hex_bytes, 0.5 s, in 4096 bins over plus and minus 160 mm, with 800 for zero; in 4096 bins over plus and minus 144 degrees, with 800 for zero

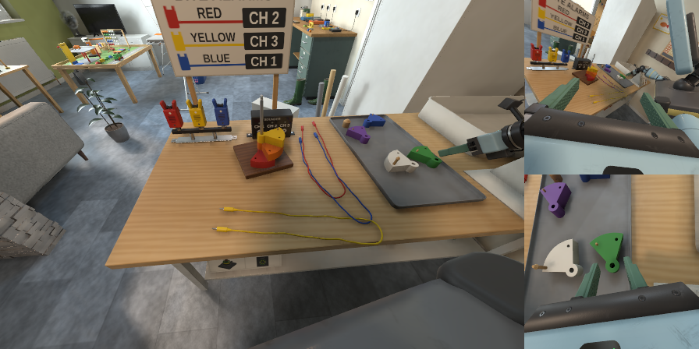R 592 346 435, -19 80 57, 95 0 31, 43. L -358 91 5, 73 7 68, 67 -23 -70, 110. Base. Head -15 46. Camera 420, 0 72 69, 100 0 0

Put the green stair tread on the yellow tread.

6DD8039F18008008009B3800800800800800800000800800800800800
